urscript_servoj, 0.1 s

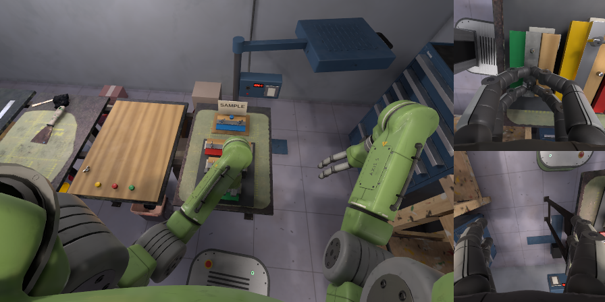R joints 18 -31 96 51 112 158 4, 433 -311 204, 0 0 -100, 0 100 0, 126, tips 18 -74 147, 18 74 147, -18 74 147, -18 -74 147. L joints -28 -24 54 77 50 -141 -92, 387 57 55, -1 9 -100, 99 12 0, 0, tips 18 8 144, 18 -6 144, -18 -11 146, -18 13 148. Torso joints 749. Base. Camera 99 11 782, 52 9 -85, 17 -99 0
servoj([0.3102, -0.5433, 1.6799, 0.8918, 1.9479, 2.7494, 0.0678]) # right
rq_move(0) # right
set_thumb([0.018, -0.074, 0.147]) # right
set_index([0.018, 0.074, 0.147]) # right
set_middle([-0.018, 0.074, 0.147]) # right
set_ring([-0.018, -0.074, 0.147]) # right
servoj([-0.4874, -0.4158, 0.9368, 1.3366, 0.8778, -2.4661, -1.5983]) # left
rq_move(255) # left
set_thumb([0.018, 0.008, 0.144]) # left
set_index([0.018, -0.006, 0.144]) # left
set_middle([-0.018, -0.011, 0.146]) # left
set_ring([-0.018, 0.013, 0.148]) # left
set_torso([0.749])
set_base([0.000, 0.000, 0.0000])

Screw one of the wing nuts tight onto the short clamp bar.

servoj([0.3101, -0.5445, 1.6813, 0.8919, 1.9474, 2.7499, 0.0673]) # right
servoj([-0.4941, -0.4143, 0.9312, 1.3346, 0.8701, -2.4659, -1.6025]) # left
rq_move(232) # left
set_thumb([0.018, 0.016, 0.145]) # left
set_index([0.018, -0.015, 0.146]) # left
set_middle([-0.018, -0.012, 0.145]) # left
set_ring([-0.018, 0.011, 0.146]) # left
set_base([0.000, 0.000, -0.0002])
